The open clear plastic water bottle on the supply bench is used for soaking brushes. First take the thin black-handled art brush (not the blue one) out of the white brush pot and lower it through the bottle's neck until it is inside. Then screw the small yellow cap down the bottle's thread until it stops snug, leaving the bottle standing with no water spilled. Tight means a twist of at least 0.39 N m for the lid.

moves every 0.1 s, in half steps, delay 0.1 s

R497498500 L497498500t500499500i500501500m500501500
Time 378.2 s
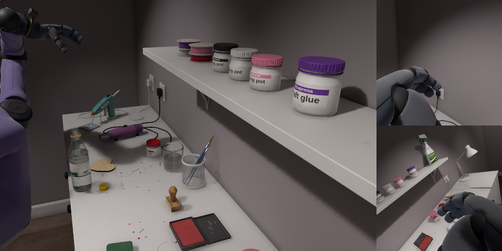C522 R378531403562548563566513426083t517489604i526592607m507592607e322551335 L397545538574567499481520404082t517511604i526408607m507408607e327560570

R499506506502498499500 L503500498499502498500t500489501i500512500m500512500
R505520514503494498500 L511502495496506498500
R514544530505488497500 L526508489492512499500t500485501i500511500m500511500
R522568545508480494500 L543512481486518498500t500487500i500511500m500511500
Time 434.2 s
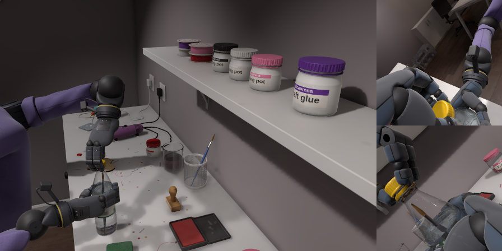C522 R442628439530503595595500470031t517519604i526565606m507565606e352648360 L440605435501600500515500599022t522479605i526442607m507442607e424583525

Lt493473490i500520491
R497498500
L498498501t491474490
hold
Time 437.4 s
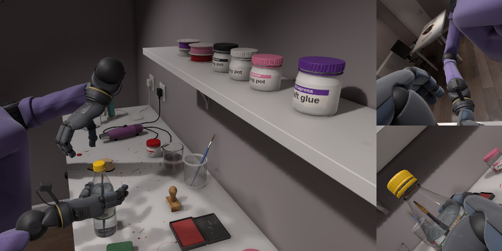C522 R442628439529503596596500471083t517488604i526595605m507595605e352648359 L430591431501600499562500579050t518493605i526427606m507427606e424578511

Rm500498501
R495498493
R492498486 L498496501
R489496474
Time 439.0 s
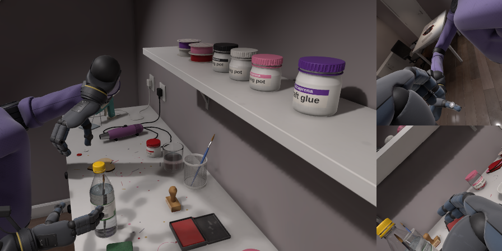C522 R433623409529503596596500471083t517489604i526592606m507592606e338637334 L428590430501600499562500579049t517492605i526427606m507427606e424577510

hold
hold
hold
R495496503
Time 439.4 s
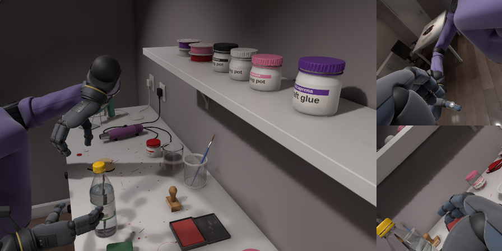C522 R433623409529503596596500471083t517489604i526592606m507592606e338637334 L428590430501600499562500579049t517492605i526427606m507427606e424577510

hold
R497496502
hold
hold
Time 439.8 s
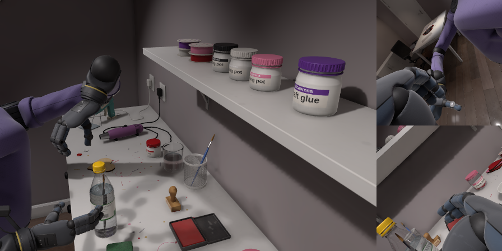C522 R433623409529503596596500471083t517489604i526592606m507592606e338638334 L428590430501600499562500579049t517492605i526427606m507427606e424577510

hold
hold
hold
hold
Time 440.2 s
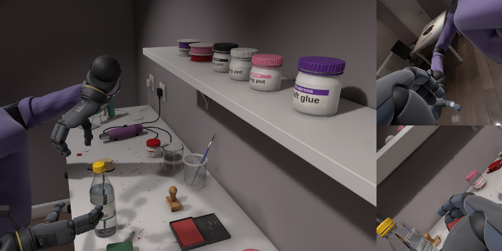C522 R433623409529503596596500471083t517489604i526592606m507592606e338638334 L428590430501600499562500579049t517492605i526427606m507427606e424577510

hold
hold
hold
hold
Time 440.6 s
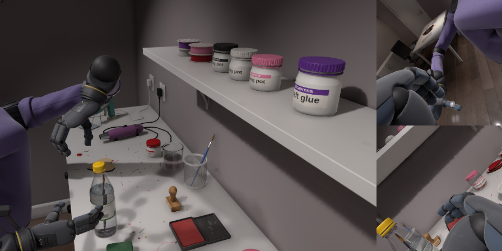C522 R433623409529503596596500471083t517489604i526592606m507592606e338638334 L428590430501600499562500579049t517492605i526427606m507427606e424577510

hold
hold
hold
hold
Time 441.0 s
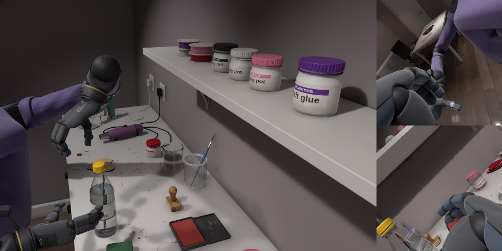C522 R433623409529503596596500471083t517489604i526592606m507592606e338638334 L428590430501600499562500579049t517492605i526427606m507427606e424577510

hold
hold
hold
hold
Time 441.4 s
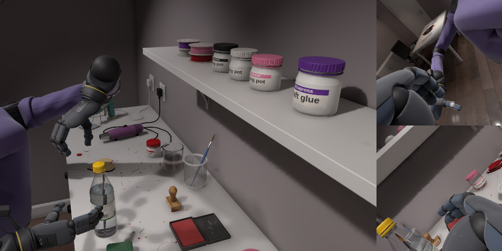C522 R433623409529503596596500471083t517489604i526592606m507592606e338638334 L428590430501600499562500579049t517492605i526427606m507427606e424577510

hold
hold
hold
hold
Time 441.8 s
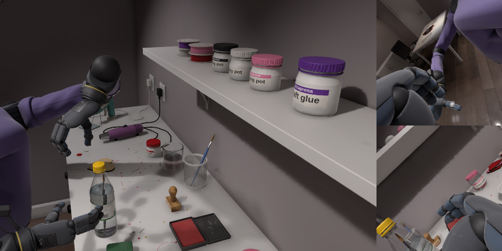C522 R433623409529503596596500471083t517489604i526592606m507592606e338638334 L428590430501600499562500579049t517492605i526427606m507427606e424577510

hold
hold
hold
hold
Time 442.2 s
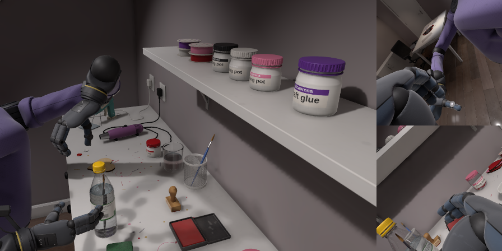C522 R433623409529503596596500471083t517489604i526592606m507592606e338638334 L428590430501600499562500579049t517492605i526427606m507427606e424577510

hold
hold
hold
hold
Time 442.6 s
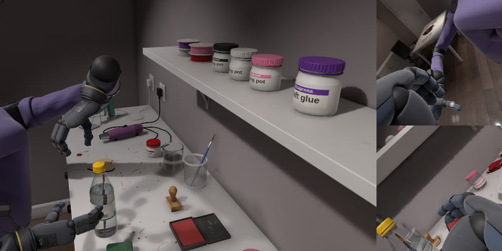C522 R433623409529503596596500471083t517489604i526592606m507592606e338638334 L428590430501600499562500579049t517492605i526427606m507427606e424577510

hold
hold
hold
hold
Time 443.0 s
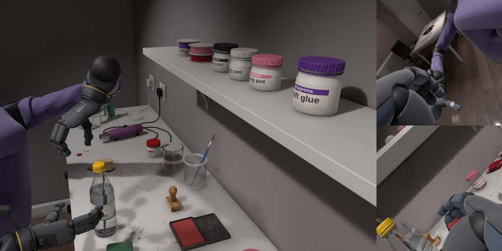C522 R433623409529503596596500471083t517489604i526592606m507592606e338638334 L428590430501600499562500579049t517492605i526427606m507427606e424577510

hold
hold
hold
hold
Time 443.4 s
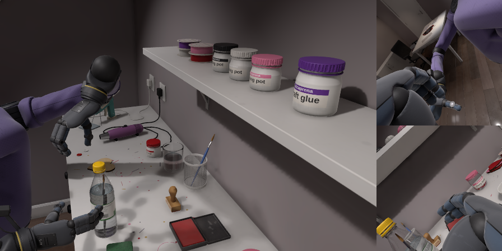C522 R433623409529503596596500471083t517489604i526592606m507592606e338638334 L428590430501600499562500579049t517492605i526427606m507427606e424577510

hold
hold
hold
hold
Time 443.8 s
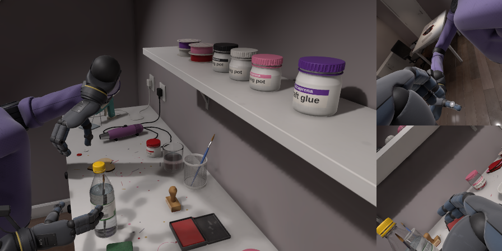C522 R433623409529503596596500471083t517489604i526592606m507592606e338638334 L428590430501600499562500579049t517492605i526427606m507427606e424577510

hold
hold
hold
hold
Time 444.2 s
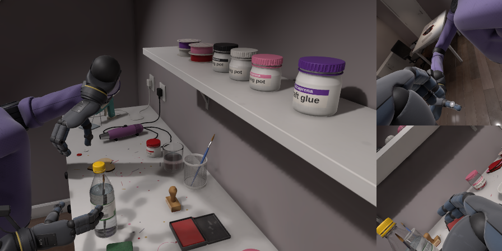C522 R433623409529503596596500471083t517489604i526592606m507592606e338638334 L428590430501600499562500579049t517492605i526427606m507427606e424577510

hold
hold
hold
hold
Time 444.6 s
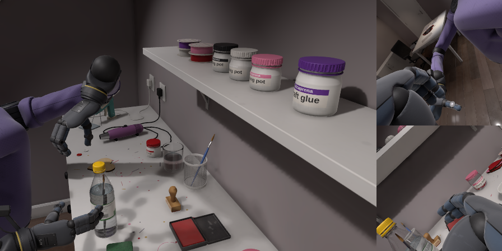C522 R433623409529503596596500471083t517489604i526592606m507592606e338638334 L428590430501600499562500579049t517492605i526427606m507427606e424577510

hold
hold
hold
hold
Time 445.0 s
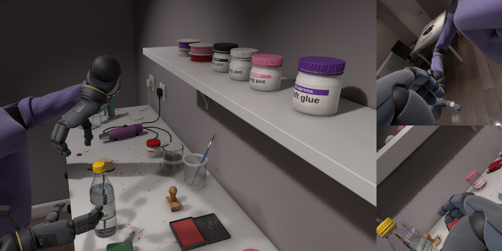C522 R433623409529503596596500471083t517489604i526592606m507592606e338638334 L428590430501600499562500579049t517492605i526427606m507427606e424577510

done
